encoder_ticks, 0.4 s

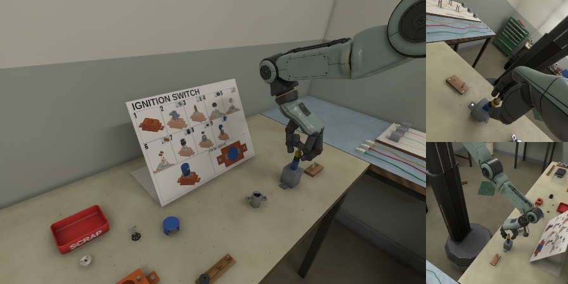R joints 10 47 24 -13 -106 160, 588 -153 126, 0 0 -100, -98 -18 0, 26, tips 19 33 148, 31 79 150, 8 79 150, -14 48 80. Torso joints 834. Base. Camera 320 458 508, 63 -58 -52, -65 -76 7
2163,2587,2317,1904,845,3868,26,19,33,148,31,79,150,8,79,150,-14,48,80,834,0,0,2048

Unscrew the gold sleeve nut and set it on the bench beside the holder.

2162,2583,2324,1904,841,3866,22,19,36,148,31,75,150,8,76,150,-14,48,80,834,0,0,2048
